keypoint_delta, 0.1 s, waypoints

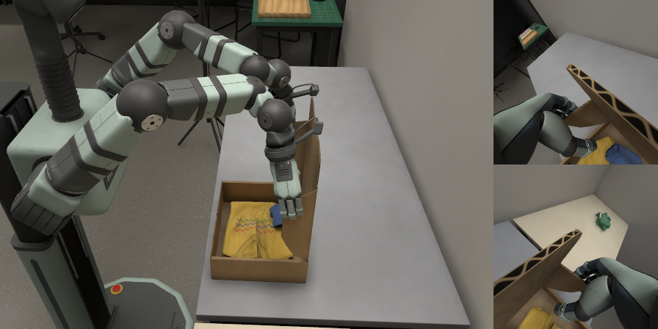R 107 639 671, 22 93 29, 2 29 -96, 50, tips 13 8 104, 18 70 105, 4 71 105, -11 70 102. L 121 641 941, 19 94 -30, -8 -29 -95, 50, tips 12 -8 104, 18 -70 105, 4 -71 106, -10 -70 102. Base. Camera 1702, 0 63 78, 100 0 0

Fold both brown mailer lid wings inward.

R494502491487494517513498511t500500500m500501500r500498501 L494502509487493484513499488t500500500i500501500m500499499r499502499 B500500500
